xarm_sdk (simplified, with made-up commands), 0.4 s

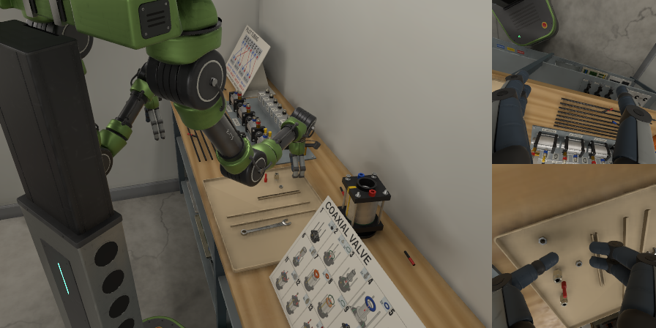R 644 -168 909, -15 -14 -98, -71 -67 20, 41, tips 0 -30 130, 12 29 132, -12 28 131. L 414 320 1040, 0 0 -100, 42 91 0, 126, tips 0 75 145, 12 -74 147, -12 -74 147. Base. Camera -461 -785 1780, 66 51 -55, 61 -79 1
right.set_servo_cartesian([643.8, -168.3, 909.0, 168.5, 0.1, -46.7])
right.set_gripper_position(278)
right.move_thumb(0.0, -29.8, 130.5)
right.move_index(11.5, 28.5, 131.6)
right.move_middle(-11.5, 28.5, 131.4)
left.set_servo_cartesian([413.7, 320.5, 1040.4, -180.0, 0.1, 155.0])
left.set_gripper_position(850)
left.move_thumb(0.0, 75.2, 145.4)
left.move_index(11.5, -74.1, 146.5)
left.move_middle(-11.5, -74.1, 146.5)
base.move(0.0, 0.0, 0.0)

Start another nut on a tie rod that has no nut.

right.set_servo_cartesian([664.2, -142.9, 910.9, 179.6, 0.0, -51.0])
right.set_gripper_position(156)
right.move_thumb(0.0, -19.9, 129.4)
right.move_index(11.5, 18.1, 130.9)
right.move_middle(-11.5, 18.4, 130.7)
left.set_servo_cartesian([413.8, 320.5, 1040.4, -180.0, 0.1, 155.0])
